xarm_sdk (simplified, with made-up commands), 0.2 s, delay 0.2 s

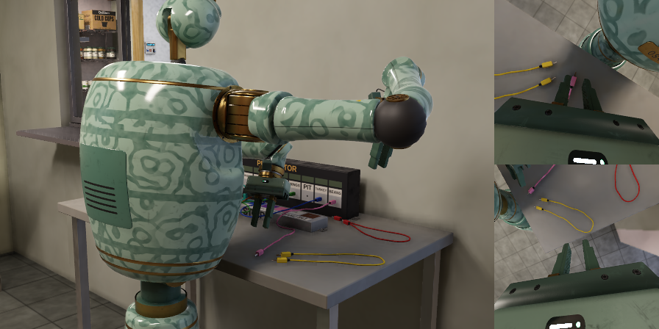R 371 -365 1084, 6 29 -96, 98 -22 -1, 23. L 261 -89 906, -48 -16 -87, -31 95 0, 23. Base. Camera -782 -1026 1311, 72 68 -18, 69 -73 0
right.set_servo_cartesian([370.9, -364.5, 1084.5, -179.6, -17.1, 77.2])
right.set_gripper_position(178)
left.set_servo_cartesian([261.4, -88.9, 905.8, 179.9, -30.0, -161.7])
left.set_gripper_position(177)
base.move(0.0, 0.0, 0.0)

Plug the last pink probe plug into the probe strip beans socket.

right.set_servo_cartesian([370.9, -364.6, 1084.5, -179.5, -17.1, 77.1])
left.set_servo_cartesian([261.2, -90.6, 869.2, 180.0, -29.8, -165.4])
base.move(0.2, 0.0, 0.0)
